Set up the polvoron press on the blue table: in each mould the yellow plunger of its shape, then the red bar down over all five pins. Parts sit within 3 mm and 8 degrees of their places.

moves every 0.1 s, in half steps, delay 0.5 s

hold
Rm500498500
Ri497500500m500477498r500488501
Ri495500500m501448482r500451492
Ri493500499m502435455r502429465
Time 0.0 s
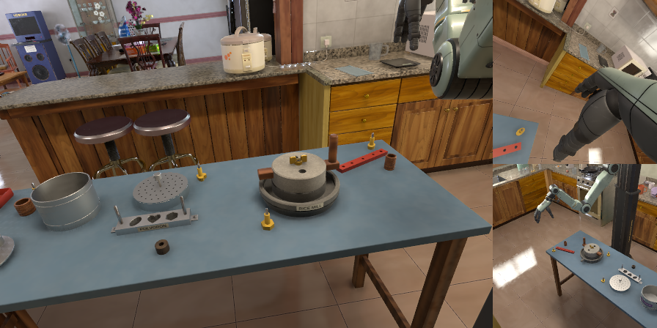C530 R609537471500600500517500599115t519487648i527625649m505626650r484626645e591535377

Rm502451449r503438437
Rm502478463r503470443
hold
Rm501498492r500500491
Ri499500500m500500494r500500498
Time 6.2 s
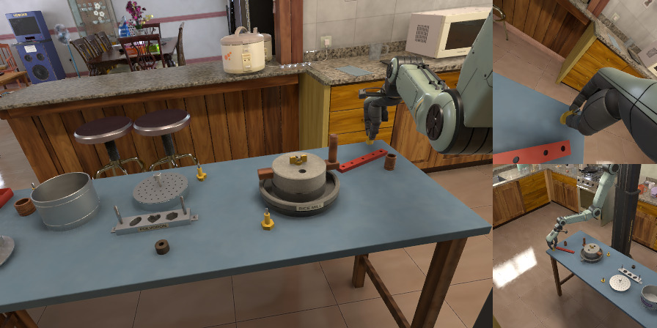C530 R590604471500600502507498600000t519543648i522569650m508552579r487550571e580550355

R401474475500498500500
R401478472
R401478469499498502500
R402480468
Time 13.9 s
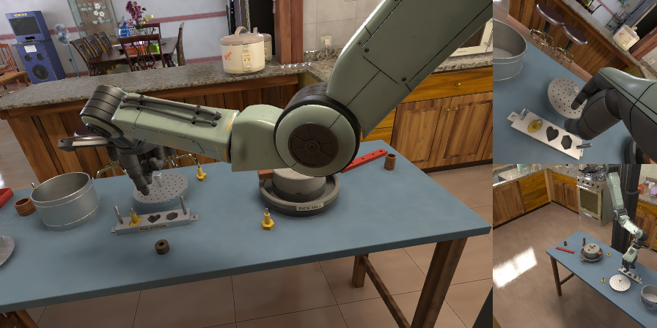C530 R434592402498600503491497600011t519534648i521578650m508552586r487548579e522540337

R535512592
R531514588501500498500
R526514581
R519516558
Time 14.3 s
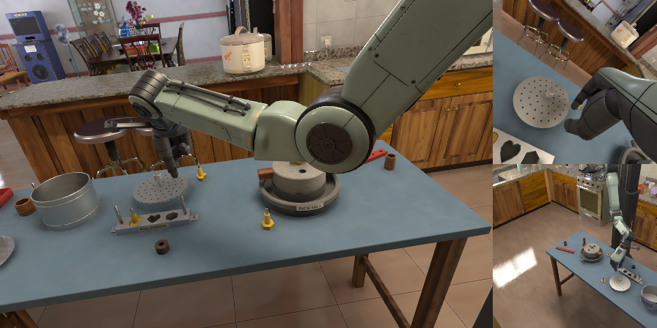C530 R447593420499600502491498600012t519534648i521578650m508552589r487548579e528542344

R512514533
R504508511
hold
hold
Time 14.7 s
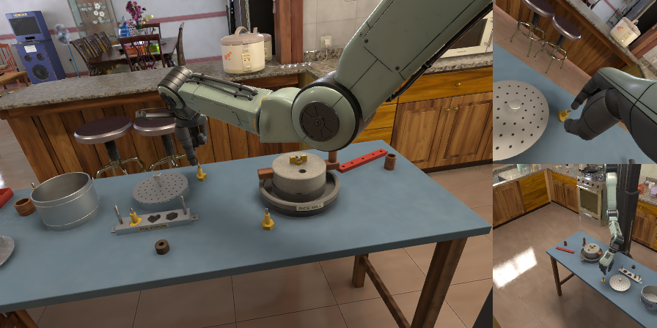C530 R454597440500600501491499600012t519534648i521578650m508552589r487548579e527538354

R500500500
R500504500t500501500i500498500
R497522497i500497499
R494540495t501506499i501493498m500500498r500501498
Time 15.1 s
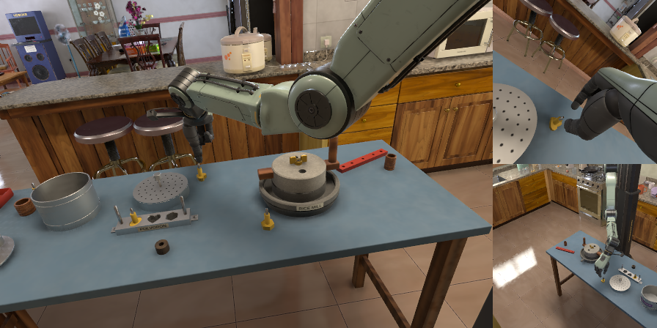C530 R455599444500600502491498600012t519534648i521578650m508552589r487548579e527537357

R493544496t500501500i500499500m500500501r500501500
R493540499t500502500i500498500m499500500
R496530499t499498501i499503501m500500502r500500501
R498520499t500502501i500498501
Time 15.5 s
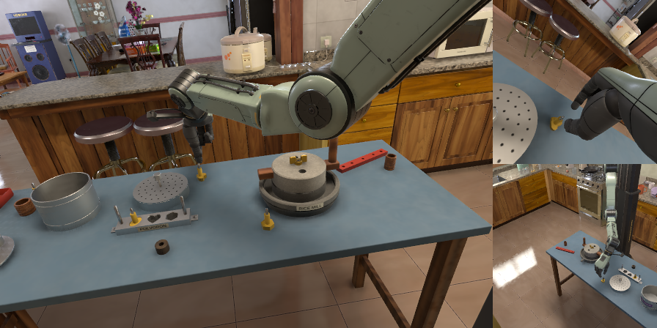C530 R455601444500600502491498600010t519535648i521577650m508552589r487548579e527536357

R500510500t500504500i500497500
Rt500505500i501495500
Rt500506500i501494500
hold
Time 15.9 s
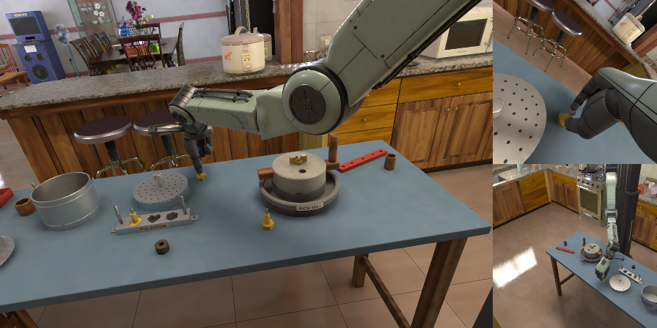C530 R453610443500600502491498600007t520537648i521574650m508552589r487549579e525535358

Rt500503499i500497499m500500499
Rt501509496i501491496m500500497r500500498
Rt502516494i503485494m500499496r500500496
Rt502517494i503484494m500500496
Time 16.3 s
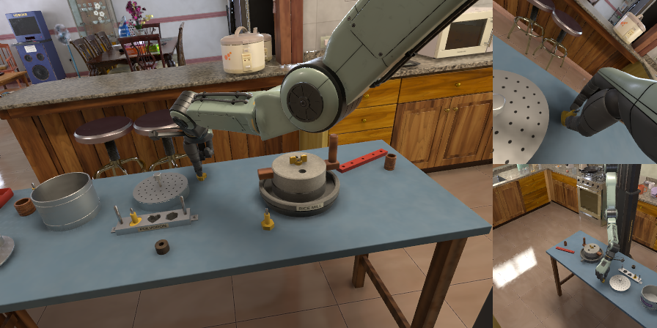C530 R453611443500600502491498600002t520541649i521571650m508552590r487549579e524534358

R500496500m500500496r500500497
R500486500i502484494m500500496r500500497
R500476500500496500500m500500496r500500497
R500468497500486500500m500500496r500501497
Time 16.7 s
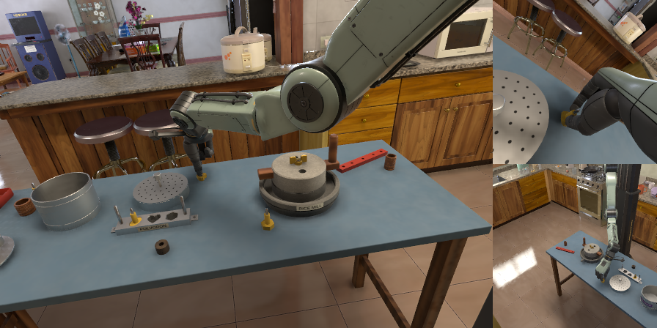C530 R453611443500600502491498600000t520542648i522569650m508552587r487549578e525534358

R501462493500474500500m500500496r500501497
R499462486500466500500
R497464479500464500500m500500497r500501497
R495468472502464501500
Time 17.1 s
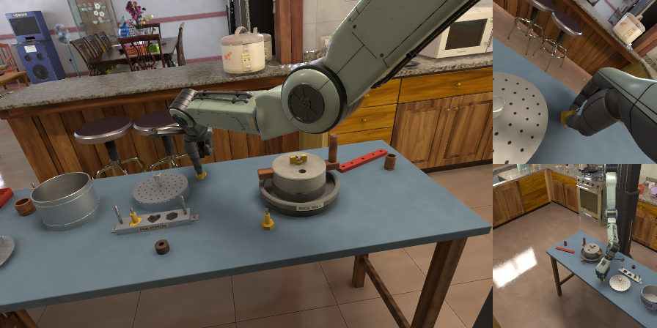C530 R453608443500600502490498599000t520543648i522569650m508552583r487549573e525535358

R493470468502462501500m500501498r500501497
R491476464500462500500
R491480461500462500500
R491486458499462502500m500501499r500501500
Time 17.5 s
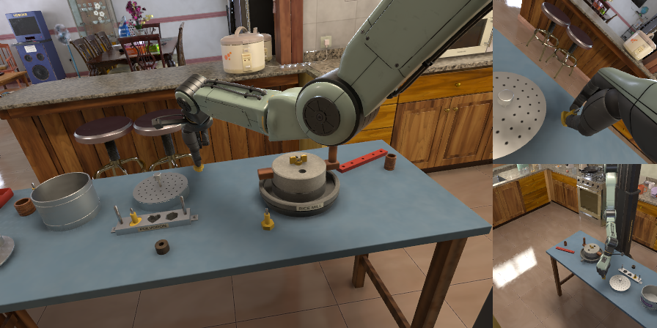C530 R453600440499600502467498594000t519543648i522569650m508552579r487550570e531540354

R491490458499462502500
R488492459499462502500
R488494459500464500500
R488496459500464500500
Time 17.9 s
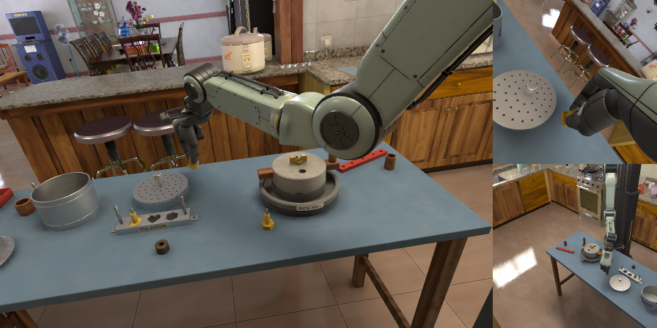C530 R451594432498600503441496581000t519543648i522569650m508553577r486551567e536544351

R486498457497462500500
R483500457497462500500
R482502459499462502500
R484504460497462500500
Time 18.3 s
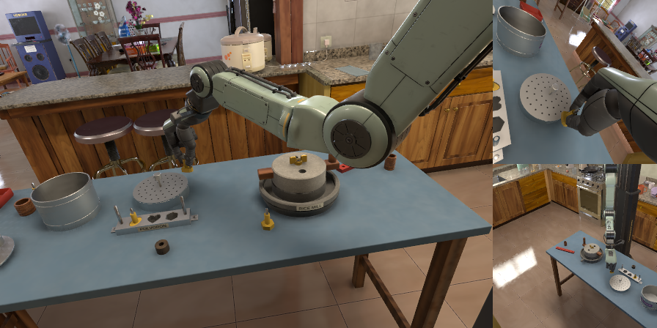C530 R448592423497600503421496561000t519543648i522569650m508554576r486552568e539546348

R482504462497464500500
R481506461499464502500
R479506459500462500500
R478508461498462499500
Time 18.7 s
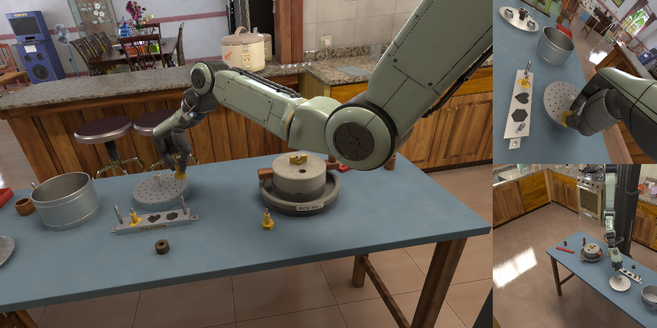C530 R445592413496600502406496535000t519543648i522569650m508554576r486552568e539546348

R475508464498462499500
R474510465498462499500
R472512469499464502500
R472516471499464502500
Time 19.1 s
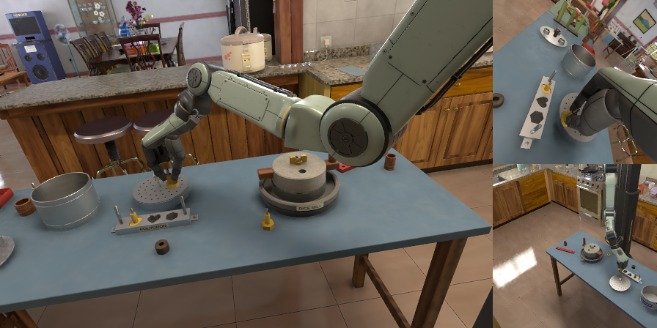C530 R441593404496600501400496507000t519543648i522569650m508554576r486552568e537544350

R474520475500462500500
R479526485498466499500
R486530491498470499500
R495526496500482500500
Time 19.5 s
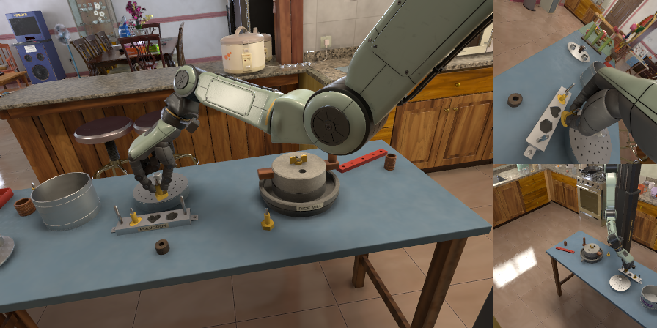C530 R435596397497600499403496478000t519543648i522569650m508554576r486552568e530540353

R500520500500492500500
R500512500
hold
R501500498
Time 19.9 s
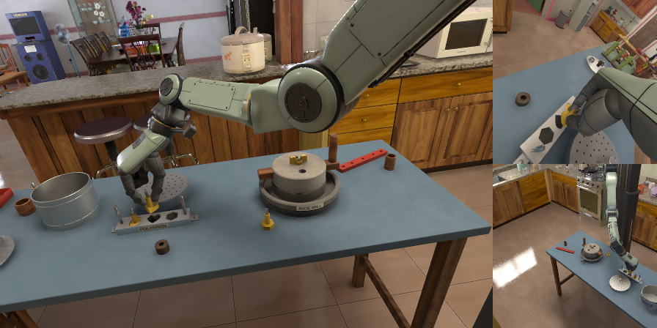C530 R430602393498600498412497453000t519543648i522569650m508554576r486552568e521532359

hold
hold
hold
R500504500
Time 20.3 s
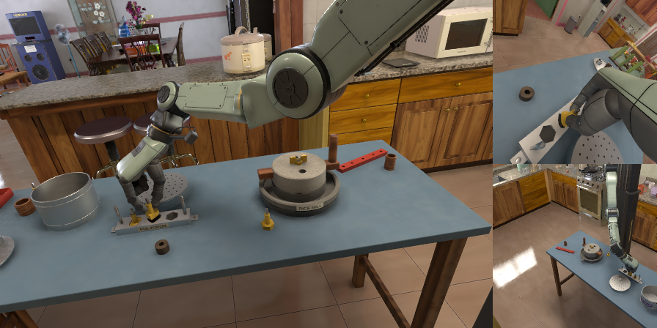C530 R430605392498600498414497450000t519543648i522569650m508554576r486552568e520529361

R500508500
R500510500
R500510500
R502510501
R502510501
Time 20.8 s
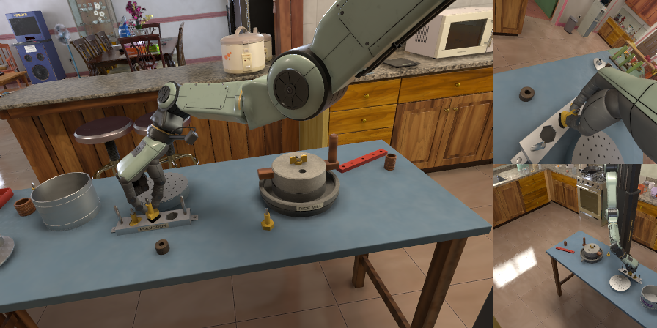C530 R430605392498600498414497450000t519543648i522569650m508554576r486552568e520530360

R500510500
R500512500
R500510500
hold
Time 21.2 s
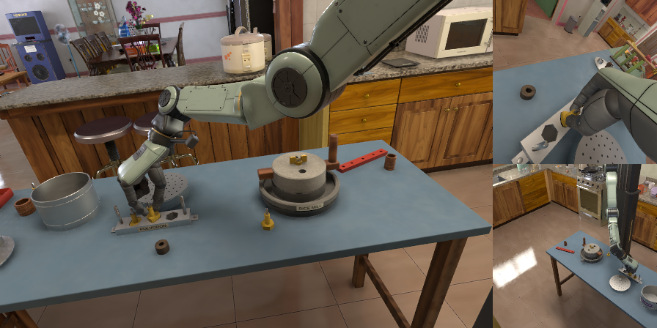C530 R430607392498600498414497450000t519543648i522569650m508554576r486552568e519529361

hold
Rt502511497i502489496
R500500500t501503499i501497499
Rt500499500i500501500
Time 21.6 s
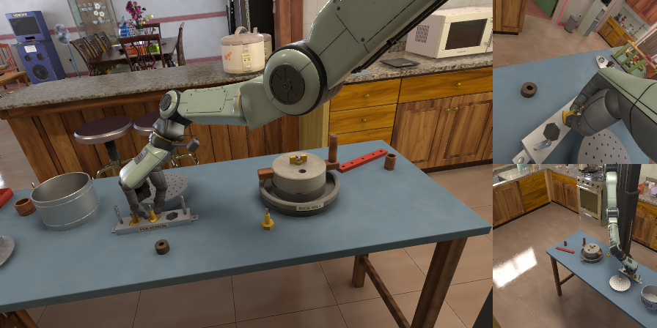C530 R430610392498600498414497450000t520543648i522569650m508554576r486552568e518528362

hold
Rt500499500i500501500
R500496500i500501500
R500478500t500497500i499503500
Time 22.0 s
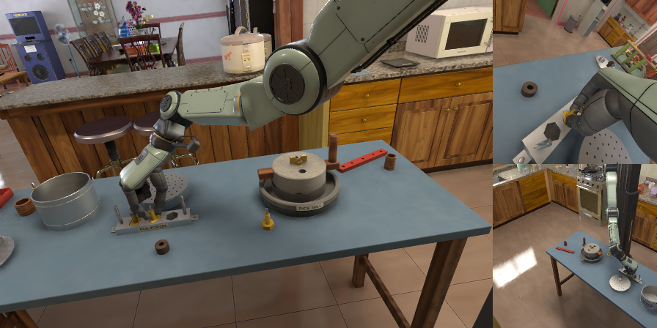C530 R430610392498600498414497450001t520542648i522569650m508554576r486552568e519528362

R500460500t500495500i499505500
R506448499502506501500t500496500i499504500m500500501r500500501
R511442496502512501500m500501504r500498505
R517446496502514501500t500499500i500502500m500498508r500497508
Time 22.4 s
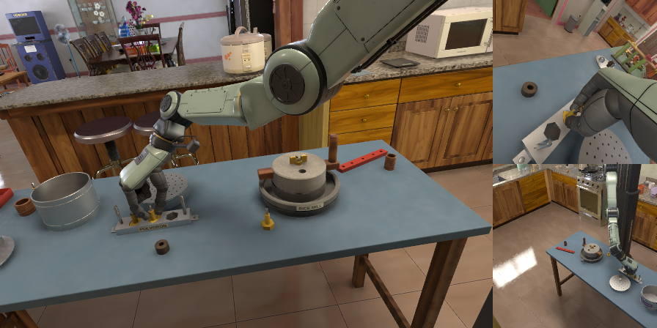C530 R430609392498600498414497450003t520540648i522571650m508554576r486552568e519528361

R531458494502516501500t500498500i500502500m500499505r500497508
R545468493503520500500m499499508r500499506
R553474492504520501500m499500507r500500504
R566482490504524501500r500500503
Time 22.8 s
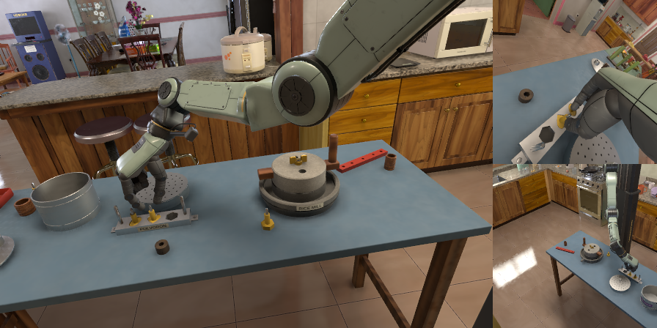C530 R431599392497600499411497454010t519536648i521576650m509554577r487551569e524534357

R580494488504528501500
R588502488506530499500
R597508487506534499500
R602514486506536499500
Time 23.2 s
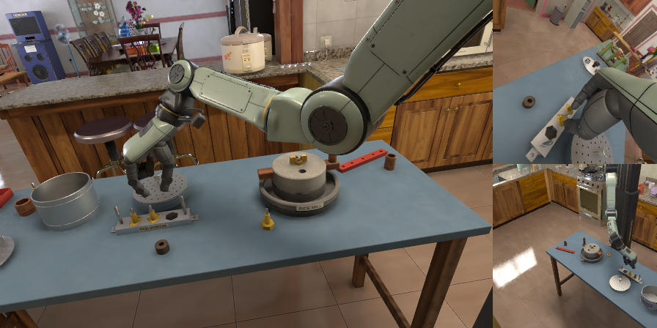C530 R440591391496600502406497466011t519534648i521578650m508552587r487549578e534543350

R605518486507536498500
R605520486507538498500
R604522485507538498500
R601522485507536495500
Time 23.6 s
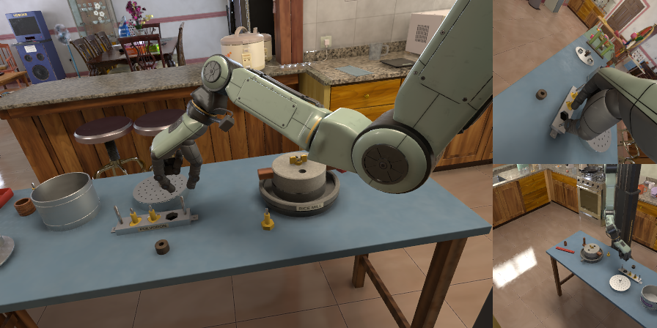C530 R459590389496600507401497489012t519534648i521578650m508552589r487549580e552553336

R598522485507534495500
R582520485507530495500
R556520489504522495500
R529516496503512497500
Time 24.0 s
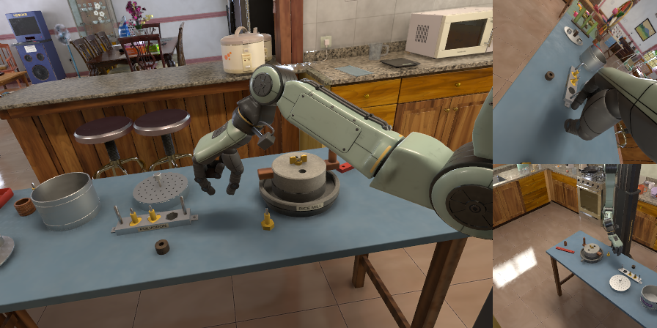C530 R482594386499599513402496517012t519534648i521578650m508552589r487549580e572558318

R510510501501506498500
R503504500
hold
hold
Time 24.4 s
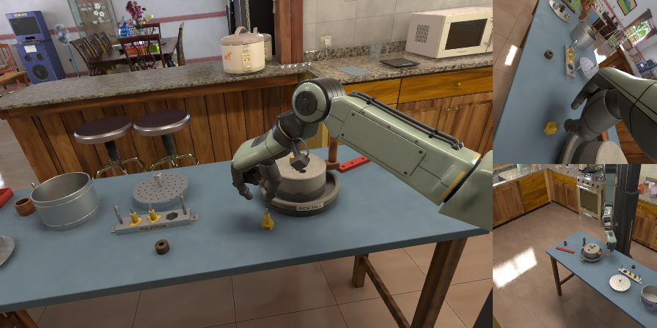C530 R500598383504599516408498538012t519534648i521578650m508552589r487549580e584556305

R500522500t500502500i500498500
R499544502t500503499i500496499
R500548500t500500501i500499500
R500540500t500501500i500499500
R500530500t501505499i501495499m500500498r500500498
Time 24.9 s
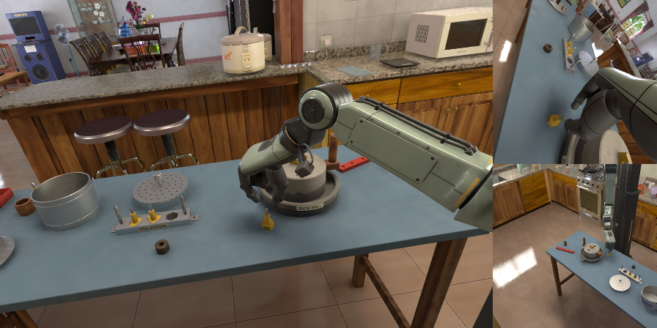C530 R501599383505598516409498541012t519534648i521578650m508552589r487549580e586556304

R500520500t500502500i500499500m500500501r500500501
Rt500503500i500497500m500500501r500500501
R500502500r500500501
Rt500503501i500497501
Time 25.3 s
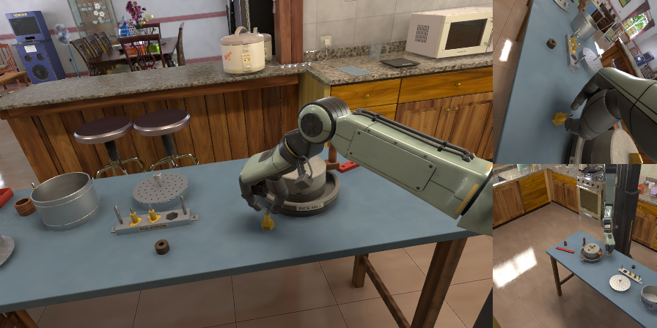C530 R501607383506598516409498541009t519536648i521576650m508552589r487549580e586556303

Rt500503500i500497500
Rt500504500i500496500
Rt500505500i501494500
Rt500506498i501494498m500500499r500500499
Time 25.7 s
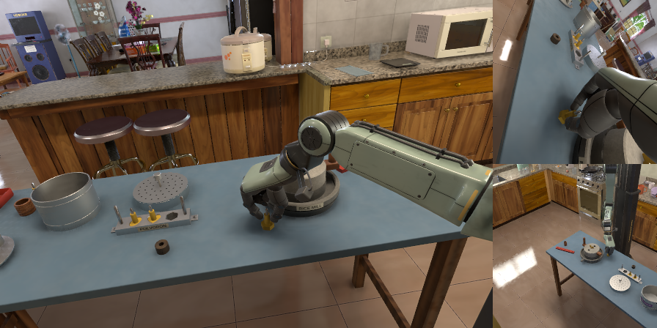C530 R501611383505598516409498541005t520539648i521574650m508552590r487549580e586556303

Rt501512496i502488496m500499496r500500496
R500498500t502518493i503483492
R500484500i503484494m500500496r500500496
R493470502i503483494m500500496r500500497
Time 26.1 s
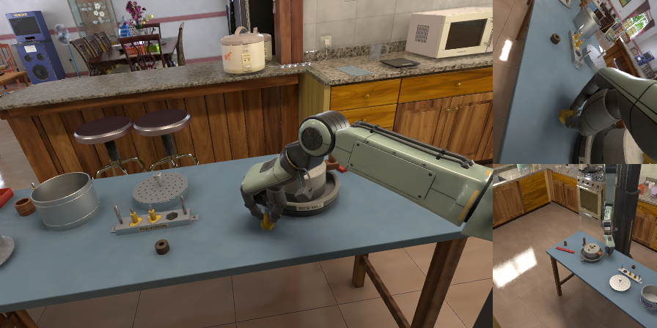C530 R501611383505598516409498541001t520541649i521571650m508552590r487549580e586556303

R468462504500502500500m500500496r500500497
R438462506500506500500m500500496r500500497
R414468504500508500500m500500496r500501497
R398474501499508502500
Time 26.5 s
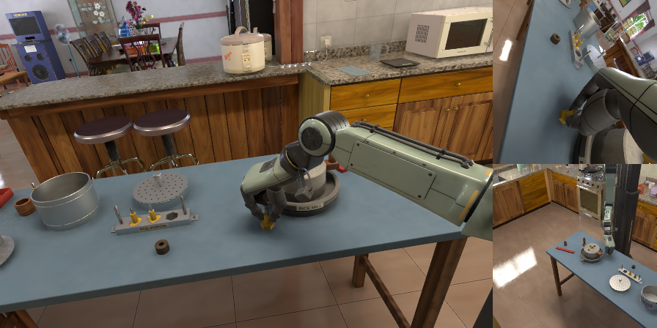C530 R501611383506598516409498541000t519543648i522569650m508552586r487549576e586556303

R392478496499508502500m500500496r500501497
R391482490499508502500
R393486491500510503500t504517495m500501497r500501497
R393488500500510503500
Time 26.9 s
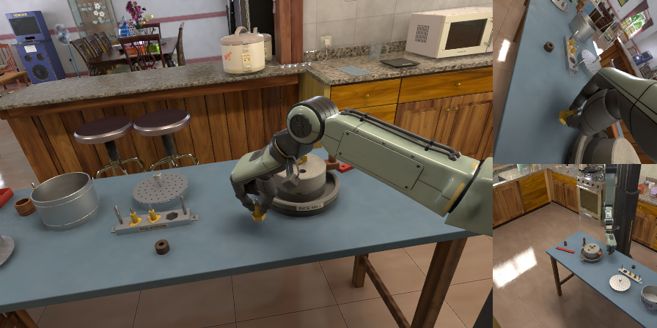C530 R492603383506598517410498543000t519543648i522569650m508552582r487549573e580557311

R398492516500508503500
R405500533500508503500
R429516548500506503500
R455528554500506503500
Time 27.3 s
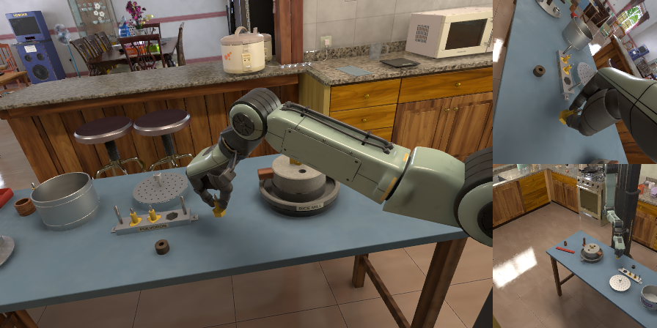C530 R468598382507599515413498549000t519543648i522569650m508552577r487550569e564557322

R481532539
R497530516
R502520504
hold
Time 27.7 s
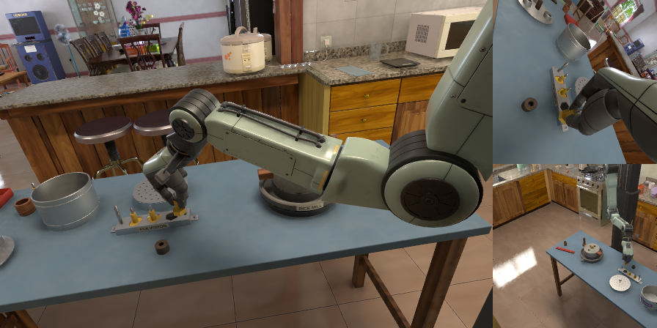C530 R446598387507599515417497555000t519543648i522569650m508553576r487551568e545552330

R502500501
hold
hold
Rt505517494m500501499r500501499
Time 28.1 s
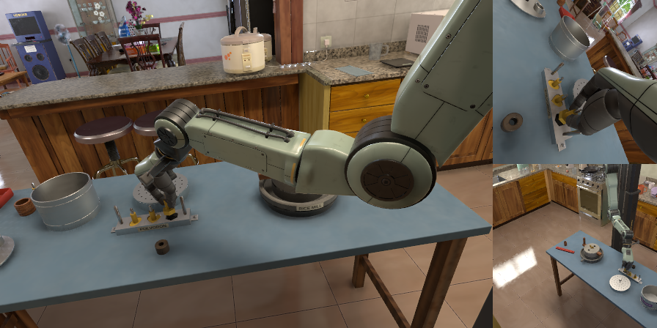C530 R441605393507599515418497557000t519543648i522569650m508553576r487551568e542551332

R503502500500508503500
R504504501501520508500
R504508501501522508500
R503510500
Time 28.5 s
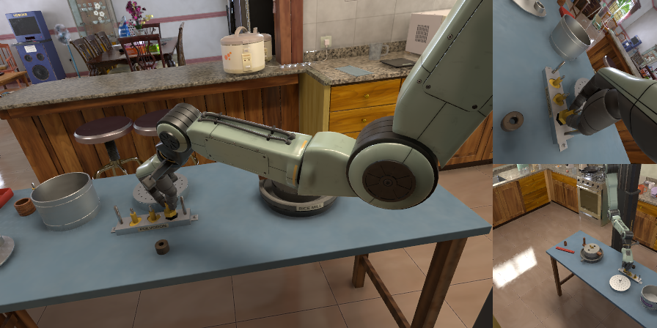C530 R441605394506599515418496557000t519543648i522569650m508553576r487551568e542551332

R501512498
R500512500
R500512500
R500510500
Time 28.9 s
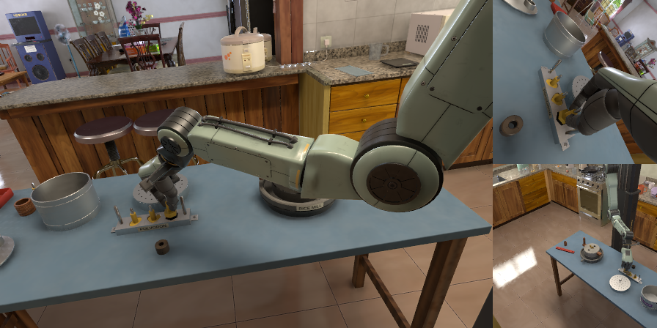C530 R442606394503599515425493566000t520543648i522569650m508554575r487552567e543552331

R500510500
R500508500
hold
hold
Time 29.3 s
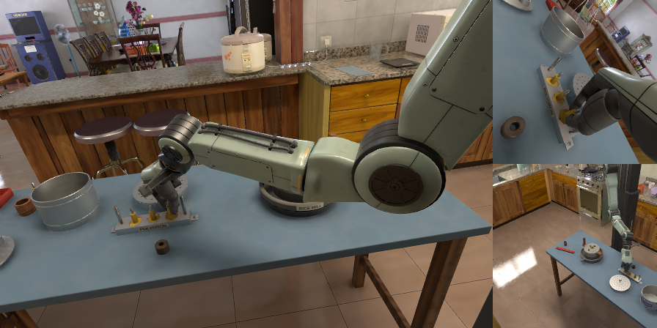C530 R442608394503599515426493566000t520543648i522569650m508554575r487552567e543552331

Rt503512497i501488496
R500498500t501503499i500496499
Rt500499500i500501500
hold
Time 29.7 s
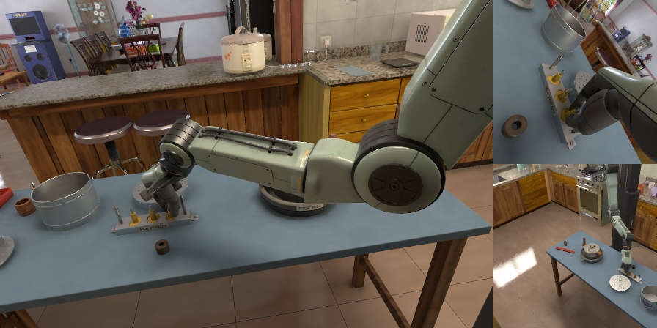C530 R442610394503599515426493566000t520543648i522569650m508554575r487552567e543552331

Ri500501500
R500496500t501500500i500501500
R501480498t501497500i500503500
R503460500t500493500i499507500m500500502r500498504
R506440505500502500500m500498508r500497507
